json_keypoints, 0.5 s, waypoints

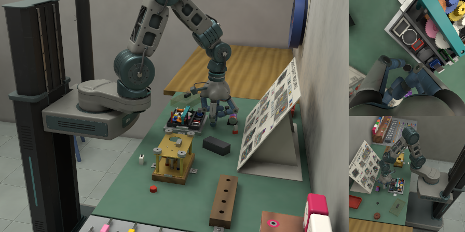R 458 121 21, 0 0 -100, -3 100 0, 19, tips 0 -18 157, -23 0 98, 0 20 158, -21 0 124. Base. Camera 650 -1205 617, -23 89 -40, 97 26 2
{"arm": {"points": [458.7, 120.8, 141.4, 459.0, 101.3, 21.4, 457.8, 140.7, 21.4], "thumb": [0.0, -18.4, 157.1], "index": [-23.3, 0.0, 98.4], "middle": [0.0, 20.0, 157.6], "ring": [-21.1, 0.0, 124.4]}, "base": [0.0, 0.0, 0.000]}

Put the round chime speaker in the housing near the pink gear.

{"arm": {"points": [444.5, 109.2, 175.3, 444.4, 93.4, 55.7, 443.6, 117.9, 55.0], "thumb": [0.0, -14.1, 155.0], "index": [-23.4, 0.0, 98.1], "middle": [0.0, 12.8, 154.1], "ring": [-20.9, 0.0, 124.2]}}
